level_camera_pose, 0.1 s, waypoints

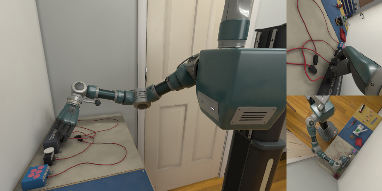R -325 347 542, -39 90 -21, 38 -5 -92, 0, tips 15 36 124, 18 56 125, 6 45 63, -10 43 56, -22 42 51. Base. Camera 383, 0 28 96, 100 -1 0
R419587386461590479538495408000t500500500i500500500m500500500r500500500l500500500 B500500500

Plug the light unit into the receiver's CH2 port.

R417587385460589479538495408000t503528488i503474486r500500499l501499501
